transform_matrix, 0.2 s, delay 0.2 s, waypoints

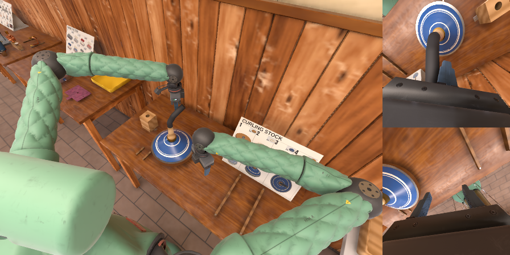R 505 -134 233, 0 0 -100, -63 -78 0, 75. L 735 93 322, 0 0 -100, 89 46 0, 0. Base. Camera 91 -250 1015, 60 24 -76, 37 -93 -1
right matrix: 0.779 -0.627 -0.003 0.505 -0.627 -0.779 -0.001 -0.134 -0.002 0.003 -1.000 0.233; gripper: 0.075
left matrix: -0.456 0.890 -0.004 0.735 0.890 0.456 0.000 0.093 0.002 -0.003 -1.000 0.322; gripper: 0.000
base: 0.000 0.000 0.000

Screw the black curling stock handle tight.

right matrix: 0.782 -0.623 0.006 0.505 -0.623 -0.782 0.001 -0.136 0.004 -0.004 -1.000 0.232
left matrix: -0.457 0.890 -0.003 0.673 0.890 0.457 0.001 0.048 0.002 -0.002 -1.000 0.321
base: 0.000 0.000 0.001
